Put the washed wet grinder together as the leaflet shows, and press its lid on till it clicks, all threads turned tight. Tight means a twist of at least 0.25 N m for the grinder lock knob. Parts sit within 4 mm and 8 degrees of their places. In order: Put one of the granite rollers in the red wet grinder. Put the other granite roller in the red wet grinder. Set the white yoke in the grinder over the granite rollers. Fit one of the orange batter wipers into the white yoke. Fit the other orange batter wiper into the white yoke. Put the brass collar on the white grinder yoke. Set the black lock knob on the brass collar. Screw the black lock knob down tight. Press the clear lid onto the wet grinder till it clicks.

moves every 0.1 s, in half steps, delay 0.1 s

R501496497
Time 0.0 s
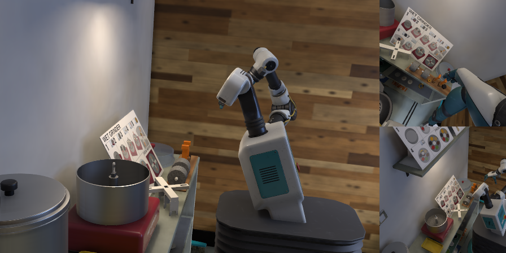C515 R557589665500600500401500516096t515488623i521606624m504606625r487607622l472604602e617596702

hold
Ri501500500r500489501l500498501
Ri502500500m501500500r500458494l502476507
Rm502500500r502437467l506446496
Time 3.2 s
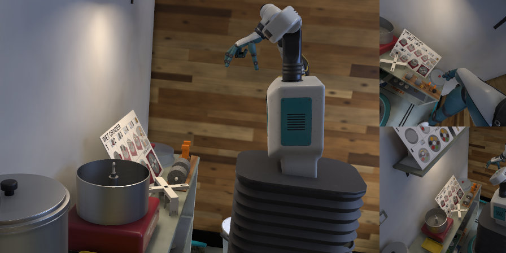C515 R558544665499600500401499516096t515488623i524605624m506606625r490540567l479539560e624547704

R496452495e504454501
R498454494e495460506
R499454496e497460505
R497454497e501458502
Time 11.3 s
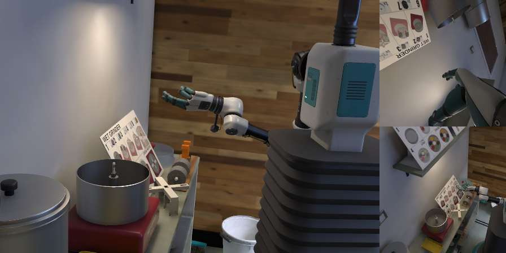C515 R494574621416474547450505414096t515488623i524605624m506606625r490540567l479539560e620609629

R505574520441508470500
R509570518441510472500
R511566514443514474500
R513564514445516476500
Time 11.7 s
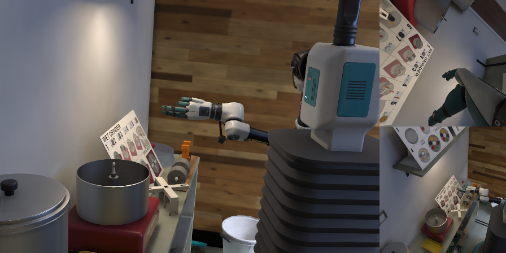C515 R495591626418514555443479420096t515488623i524605624m506606625r490540567l479539560e623609629

R515562513447516478500
R517558513451518480500
R518556511451520482500
R520552509453520484500
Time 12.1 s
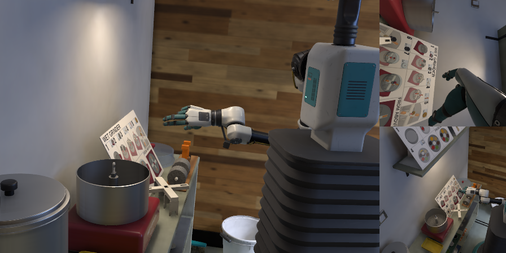C515 R499605629429546554430462440096t515488623i524605624m506606625r490540567l479539560e626608629

R520548509457520486500
R520542509462520487500
R520540507462520487500
R518536507464520489500
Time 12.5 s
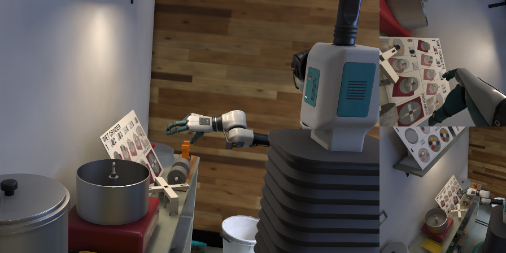C515 R503615631440565546420455460096t515488623i524605624m506606625r490540567l479539560e628607629

R516532507468520491500
R516530507472520491500
R516526505474520493500
R516524503478518493500
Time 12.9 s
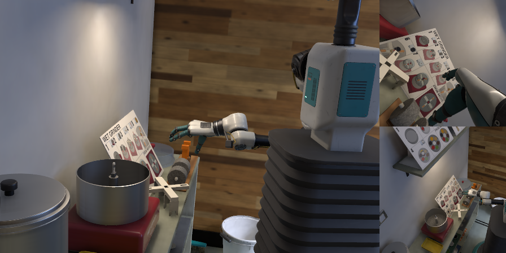C515 R508624633452580535413453487096t515488623i524605624m506606625r490540567l479539560e630607630

R514520503480516495500
R512518504482514497500
R510514504484512497500
R510512502486512497500
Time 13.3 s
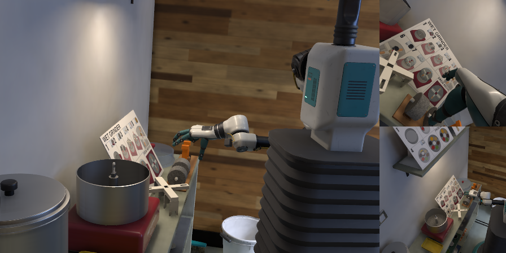C515 R511629634458586528411455503096t515488623i524605624m506606625r490540567l479539560e632606630

R508508502490510496500
R506508500492508498500
R502504500494504498500
R502502500
